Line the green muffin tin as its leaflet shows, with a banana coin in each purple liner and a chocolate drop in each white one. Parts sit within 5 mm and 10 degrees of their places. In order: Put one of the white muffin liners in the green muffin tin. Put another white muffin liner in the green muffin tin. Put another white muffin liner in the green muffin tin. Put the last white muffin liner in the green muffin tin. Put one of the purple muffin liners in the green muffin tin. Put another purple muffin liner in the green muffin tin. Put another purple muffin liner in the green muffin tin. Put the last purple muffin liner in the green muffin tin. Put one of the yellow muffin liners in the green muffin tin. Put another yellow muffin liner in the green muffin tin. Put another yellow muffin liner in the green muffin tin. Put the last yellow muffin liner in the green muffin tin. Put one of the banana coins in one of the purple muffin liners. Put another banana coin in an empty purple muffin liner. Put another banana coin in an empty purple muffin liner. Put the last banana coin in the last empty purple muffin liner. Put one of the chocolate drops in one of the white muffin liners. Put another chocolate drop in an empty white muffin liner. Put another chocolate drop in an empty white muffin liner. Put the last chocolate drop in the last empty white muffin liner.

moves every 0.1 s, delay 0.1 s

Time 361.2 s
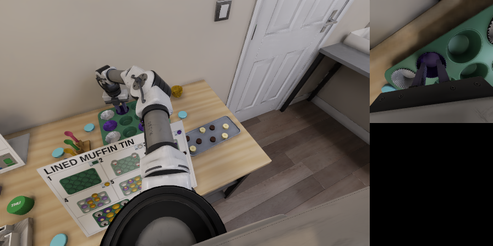C552 R410662399500600500599500514026e471575338 E484552

R500481500e502486499
R500477500e502484499
R500475500e505484498
R500480500e503487498
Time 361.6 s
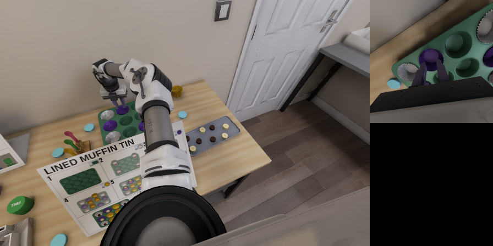C552 R410654399500600500599500514026e472569338 E484552

R500487500
R500493500
hold
hold
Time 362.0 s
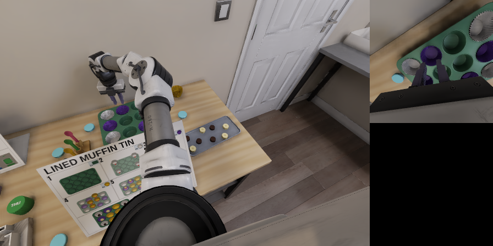C552 R410648399500600500599500514026e472566338 E484552

hold
B500499500
B500494501
B501488503
R501500500 B502481504
